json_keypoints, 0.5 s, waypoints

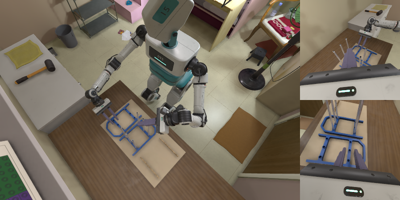R 606 -28 66, 3 71 -71, 100 -4 0, 34. L 545 195 335, 51 -64 -58, -78 -63 0, 0. Base. Camera 697 390 1162, -32 -28 -91, -67 75 1
{"right": {"points": [603.0, -112.5, 150.4, 579.4, -26.6, 65.5, 633.5, -28.8, 65.5]}, "left": {"points": [484.0, 270.9, 403.8, 537.7, 188.3, 334.6, 553.3, 200.8, 334.6]}, "base": [0.0, 0.0, 0.000]}

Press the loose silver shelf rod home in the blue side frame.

{"right": {"points": [602.9, -112.6, 150.3, 579.3, -26.7, 65.5, 633.4, -28.9, 65.5]}, "left": {"points": [558.3, 202.7, 401.8, 612.5, 120.1, 332.9, 628.1, 132.9, 333.0]}}
